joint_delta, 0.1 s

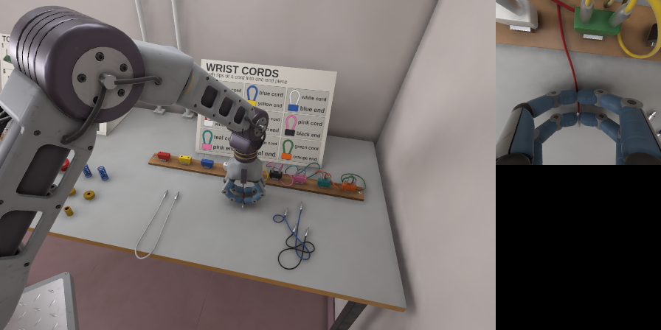R joints -21 39 93 -2 50 56, 871 203 8, -3 -5 -100, 83 -55 0, 0, tips 18 -8 128, 18 6 127, -18 10 130, -18 -9 130. Torso joints 299. Camera 601 -259 622, 38 63 -67, 87 -49 3

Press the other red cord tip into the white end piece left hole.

R500489496500515499500t500506496i500491494m500486490r500514490
